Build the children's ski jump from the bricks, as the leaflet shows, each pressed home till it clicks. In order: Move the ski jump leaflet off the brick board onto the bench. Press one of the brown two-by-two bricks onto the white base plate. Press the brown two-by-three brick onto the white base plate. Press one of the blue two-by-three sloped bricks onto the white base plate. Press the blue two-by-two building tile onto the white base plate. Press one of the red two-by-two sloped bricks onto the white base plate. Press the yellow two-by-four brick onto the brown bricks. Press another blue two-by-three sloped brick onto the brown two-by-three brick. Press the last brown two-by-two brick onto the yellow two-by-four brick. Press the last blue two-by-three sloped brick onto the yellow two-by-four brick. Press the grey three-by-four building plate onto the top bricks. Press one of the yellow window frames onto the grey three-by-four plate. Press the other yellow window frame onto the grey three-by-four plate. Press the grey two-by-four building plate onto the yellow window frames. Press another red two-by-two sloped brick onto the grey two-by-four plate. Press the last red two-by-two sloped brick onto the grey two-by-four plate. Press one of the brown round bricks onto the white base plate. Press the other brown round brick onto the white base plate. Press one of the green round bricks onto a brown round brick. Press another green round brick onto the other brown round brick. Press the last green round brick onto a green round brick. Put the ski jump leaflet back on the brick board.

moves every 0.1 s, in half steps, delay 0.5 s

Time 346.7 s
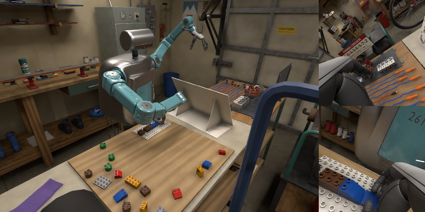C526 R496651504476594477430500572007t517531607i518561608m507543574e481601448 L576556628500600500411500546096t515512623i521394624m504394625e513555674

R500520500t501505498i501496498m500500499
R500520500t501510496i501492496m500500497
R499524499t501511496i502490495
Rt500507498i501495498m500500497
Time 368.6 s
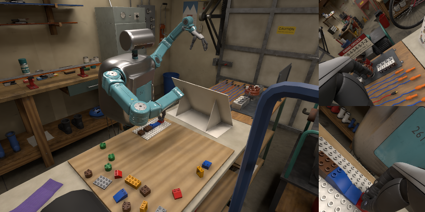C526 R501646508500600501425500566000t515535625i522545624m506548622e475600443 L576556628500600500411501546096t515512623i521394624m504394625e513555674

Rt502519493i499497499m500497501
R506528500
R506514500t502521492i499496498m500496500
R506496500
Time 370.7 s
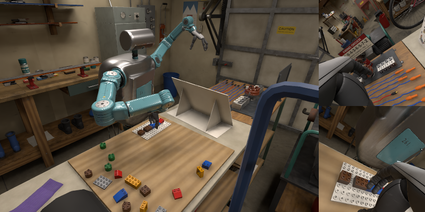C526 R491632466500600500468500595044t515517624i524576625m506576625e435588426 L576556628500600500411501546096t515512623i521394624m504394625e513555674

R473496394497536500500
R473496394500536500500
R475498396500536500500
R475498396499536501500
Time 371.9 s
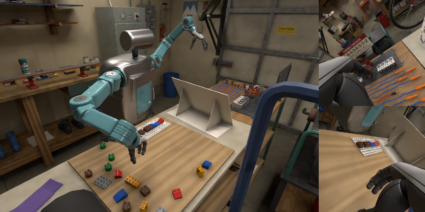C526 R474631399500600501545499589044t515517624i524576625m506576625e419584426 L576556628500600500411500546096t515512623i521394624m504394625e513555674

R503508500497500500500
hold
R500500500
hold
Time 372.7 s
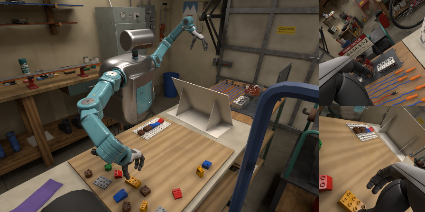C526 R471637389500600500555500583044t515517624i524576625m506576625e425586426 L576556628500600500411500546096t515512623i521394624m504394625e513555674

R498542504t500506500i500495500m500495500
R499534501
R500522500t500506500m500495500
R500510500t500505500i500496500m500495500
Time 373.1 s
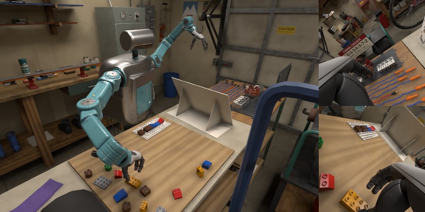C526 R471642390500600500555500583044t515517624i524576625m506576625e424588426 L576556628500600500411500546096t515512623i521394624m504394625e513555674

Rt500504500i500496500m500495500
R500500500t500504500i500496500m500495500
Rt500499500i500498500m500500499
Rt501513497i499495499m500494498
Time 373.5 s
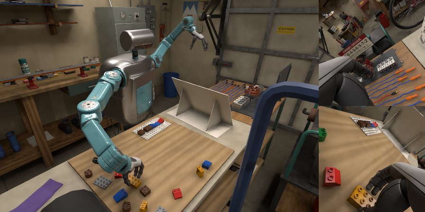C526 R471649390500600500556500583034t515523624i524572625m506572625e424590426 L576556628500600500411500546096t515512623i521394624m504394625e513555674

Rt502527491i498489497m499488495
Rt504537485i497483495m499482493
Ri498483494
R501498501i498481494m499481492
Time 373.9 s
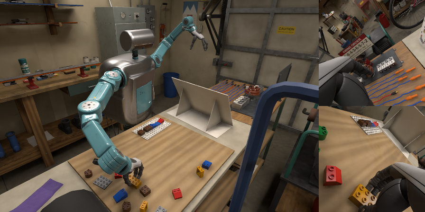C526 R471649390500600500556500583029t515524625i524568625m506569625e424590426 L576556628500600500411500546096t515512623i521394624m504394625e513555674

R501478510500496500500
R501456521500490500500
R502454544500480500500
R504466567500470500500
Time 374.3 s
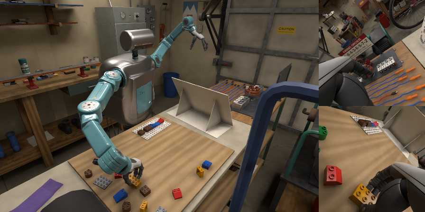C526 R471649390500600500556500583025t516528624i523568625m506568625e424590426 L576556628500600500411500546096t515512623i521394624m504394625e513555674

R502478579503462500500
R504484584503460500500
R504488584500462500500
R504492584500462500500
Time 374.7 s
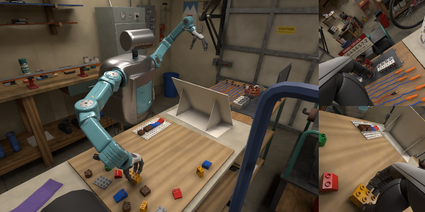C526 R471643395500600499549500587025t516527624i524568625m505567625e420588427 L576556628500600500411500546096t515512623i521394624m504394625e513555674

R504492586503460500500
R505494585503460500500t503535485m500482493
R504494584503462500500
R504494584501462499500e509496498
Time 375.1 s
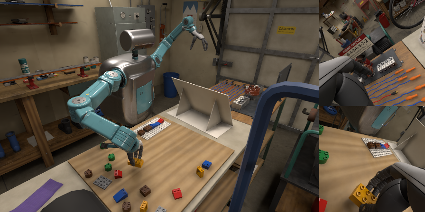C526 R472639412500600499523501597025t516527624i524568625m505567625e413585428 L576556628500600500411500546096t515512623i521394624m504394625e513555674

R504494584500460500500e513496496
R504492584500460500500
R504494584501462501500
R505494582503462500500
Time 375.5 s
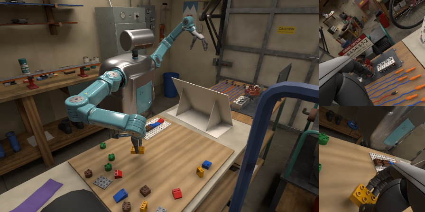C526 R473637433500600500491500600025t516527624i524568625m505567625e412585428 L576556628500600500411500546096t515512623i521394624m504394625e513555674

R504494584503460500500
R504494584501460501500
R505496582500462500500
R507500581501464499500
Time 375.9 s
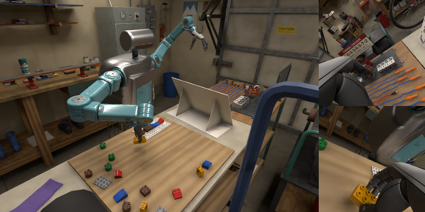C526 R473636448500600499466501594025t515527624i524568625m505567625e416585427 L576556628500600500411500546096t515512623i521394624m504394625e513555674

R504504572503468500500
R502508561501472501500
R501516540501480501500
R502522523500490500500
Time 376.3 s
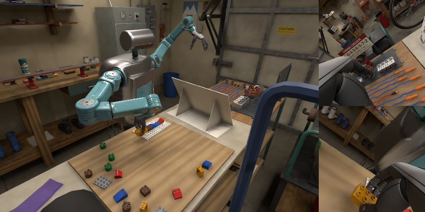C526 R474635466500600499441501580025t515527624i524568625m505567625e426588426 L576556628500600500411500546096t515512623i521394624m504394625e513555674

R501518510501496499500
hold
Rt502535485
hold
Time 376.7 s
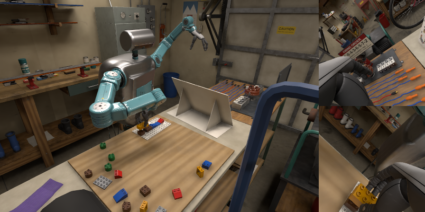C526 R475636479500600500425500566025t515527624i524568625m505567625e438592427 L576556628500600500411500546096t515512623i521394624m504394625e513555674

hold
R499506499501502501500
R499512499e497496500
R500514500
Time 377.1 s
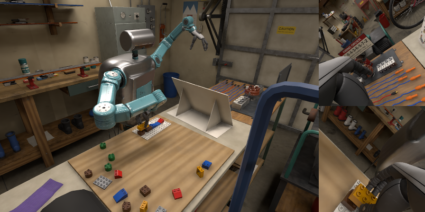C526 R475639480500600500424500565025t515527624i524568625m505568625e439594427 L576556628500600500411500546096t515512623i521394624m504394625e513555674

R500512503
R500510503
R500506500
R500504497
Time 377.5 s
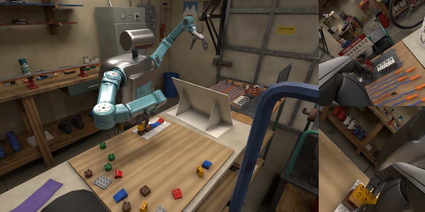C526 R475640480500600501425499566025t514527624i524568625m506568625e439594427 L576556628500600500411500546096t515512623i521394624m504394625e513555674

R502502493
hold
R501502499
R500502503
